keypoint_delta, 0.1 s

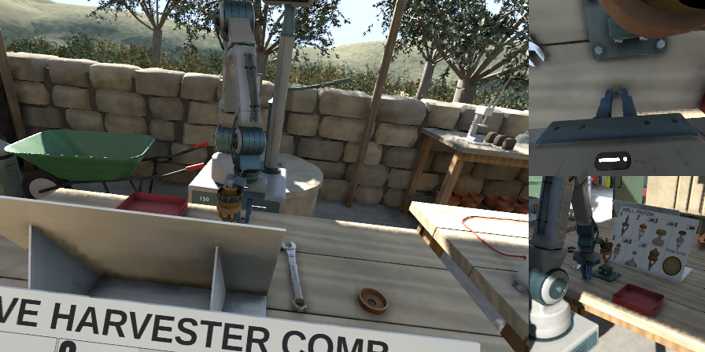R -18 415 666, 0 100 0, -100 0 5, 16. Base. Camera 442, 4 39 92, 99 -10 0

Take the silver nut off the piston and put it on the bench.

R500511500484500501516500499 B500500500
